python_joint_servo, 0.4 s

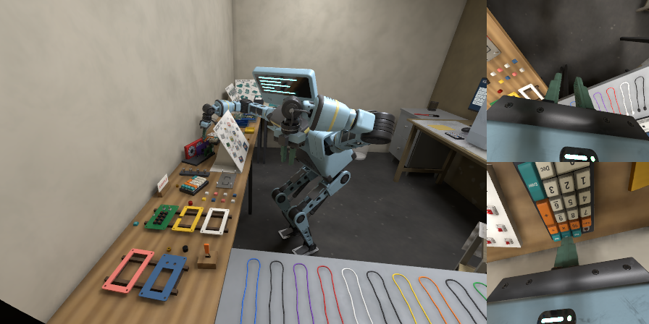R joints 141 73 -102 87 -97 82 -134, 565 -552 53, 22 -15 -96, 54 84 -1, 0. L joints 19 121 41 104 125 -101 53, 433 383 252, -1 0 -100, -34 94 0, 26. Torso joints 240. Base. Camera 882 1030 645, -33 -82 -46, -93 38 -1
right.servo_j([2.462, 1.280, -1.776, 1.517, -1.699, 1.424, -2.333])
right.gripper.move(0.000)
left.servo_j([0.335, 2.116, 0.715, 1.820, 2.175, -1.755, 0.933])
left.gripper.move(0.026)
torso.move(0.240)
base.move(0.000, 0.000, 0.000)

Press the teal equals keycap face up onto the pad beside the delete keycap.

right.servo_j([2.448, 1.282, -1.775, 1.516, -1.702, 1.411, -2.333])
left.servo_j([0.334, 2.118, 0.715, 1.818, 2.176, -1.755, 0.933])
